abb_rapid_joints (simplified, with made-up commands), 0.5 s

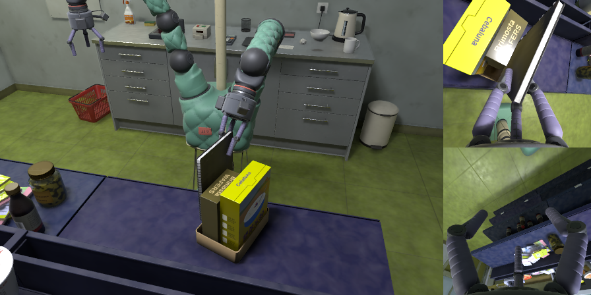R joints 17 -7 9 81 -19 91 -19, 375 -436 322, 0 0 -100, 0 100 0, 102. L joints -5 32 23 39 -7 51 -142, 795 160 230, 57 -24 -79, 44 -72 53, 21. Torso joints 265. Camera 1507 288 743, -80 -15 -57, -18 98 -1
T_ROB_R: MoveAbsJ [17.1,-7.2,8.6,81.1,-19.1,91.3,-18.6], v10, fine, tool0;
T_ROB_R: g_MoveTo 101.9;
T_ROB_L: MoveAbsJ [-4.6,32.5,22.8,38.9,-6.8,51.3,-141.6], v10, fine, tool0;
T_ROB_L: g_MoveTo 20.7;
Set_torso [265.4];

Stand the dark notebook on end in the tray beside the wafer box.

T_ROB_R: g_MoveTo 102.0;
T_ROB_L: MoveAbsJ [-3.9,31.6,24.3,40.1,-6.7,48.5,-142.5], v30, fine, tool0;
T_ROB_L: g_MoveTo 0.0;
